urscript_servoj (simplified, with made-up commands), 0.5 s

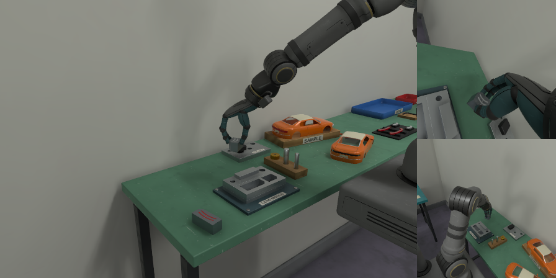R joints -1 15 37 117 -43 18 43, 433 263 122, -1 0 -100, 88 47 -1, 23, tips 14 21 104, 20 57 105, 5 57 105. Torso joints 513. Base. Camera -155 762 413, 77 -54 -35, -58 -81 -2
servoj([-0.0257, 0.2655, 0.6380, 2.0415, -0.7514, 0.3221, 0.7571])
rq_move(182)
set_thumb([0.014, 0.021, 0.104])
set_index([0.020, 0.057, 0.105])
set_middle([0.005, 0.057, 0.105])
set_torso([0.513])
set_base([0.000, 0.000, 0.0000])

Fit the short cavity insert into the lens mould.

servoj([0.6876, 0.6587, 1.3456, 2.0284, -0.5393, 0.4509, -0.3027])
rq_move(230)
set_thumb([0.016, 0.038, 0.099])
set_index([0.019, 0.048, 0.103])
set_middle([0.005, 0.051, 0.103])
